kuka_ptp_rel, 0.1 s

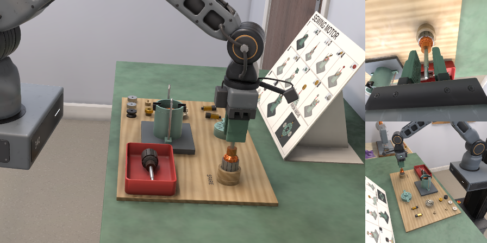R joints 8 41 81 0 58 -15, 591 -73 920, 0 0 -100, 13 -99 0, 24. Torso joints 482. Base. Camera 505 -1205 1409, -2 92 -39, 99 5 8

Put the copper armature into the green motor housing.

PTP_REL {A1 -0.02, A2 0.37, A3 0.04, A4 0.00, A5 -0.41, A6 0.02}
